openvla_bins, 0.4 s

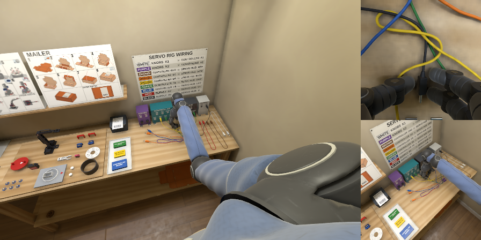R -22 37 1263, -1 70 71, -98 14 -15, 18, tips 0 -20 176, 15 21 178, -15 20 178. Base. Head -34 45. Camera 944, 0 -70 -71

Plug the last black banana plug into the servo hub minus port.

128 128 129 128 128 128 14 128 132 128 128 125 128 128 124 128 128 128 128 128 128
